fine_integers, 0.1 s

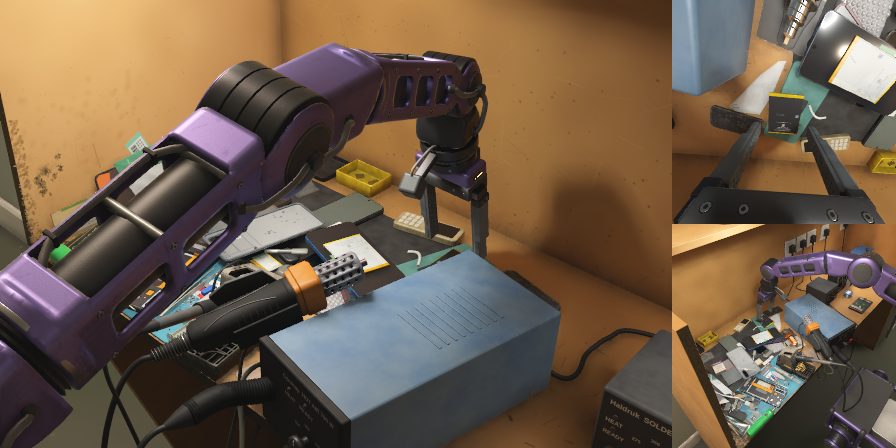R 751 90 844, 21 1 -98, 0 100 1, 67. Camera -68 -455 1493, 62 57 -54, 68 -73 1
75147,9033,84369,65,29281,115,6692

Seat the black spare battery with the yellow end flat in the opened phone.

75399,9050,81986,54,29267,116,6692
